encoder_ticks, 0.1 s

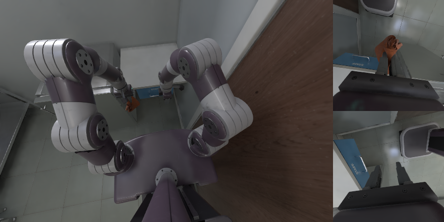R joints -19 7 46 95 -1 31 -70, 385 -79 278, 1 0 -100, -100 1 -1, 42. L joints -5 19 19 111 0 31 5, 405 161 305, -1 0 -100, 0 100 0, 11. Torso joints 679. Base. Camera 2 -11 920, 42 -8 -90, -18 -98 0
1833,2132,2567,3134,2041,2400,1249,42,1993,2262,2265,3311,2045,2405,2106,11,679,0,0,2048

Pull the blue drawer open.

1825,2170,2585,3102,2008,2337,1287,30,1994,2263,2265,3309,2045,2406,2107,7,679,0,0,2048
